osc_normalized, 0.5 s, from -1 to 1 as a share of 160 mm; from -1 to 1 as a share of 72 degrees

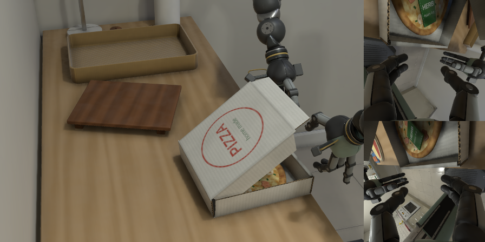R 335 -106 103, -3 70 -71, -10 -71 -69, 70, tips 0 -45 145, 23 43 147, 0 43 147, -23 103 129. L 323 29 103, 10 -70 -71, 23 -68 70, 70, tips 0 45 145, 23 -42 146, 0 -43 147, -23 -102 129. Base. Camera 840 849 791, -18 -81 -56, -97 22 -1

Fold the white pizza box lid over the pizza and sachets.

[0.110, 0.014, 0.419, -0.017, 0.160, 0.048, -0.11, 0.000, 0.000, 0.000, 0.000, 0.000, 0.000, 0.000, 0.000, 0.000, 0.000, 0.000, 0.000, 0.108, 0.014, 0.420, -0.011, 0.161, -0.048, -0.12, 0.000, 0.000, 0.000, 0.000, 0.000, 0.000, 0.000, 0.000, 0.000, 0.000, 0.000, 0.000, 0.000, 0.000, 0.000]
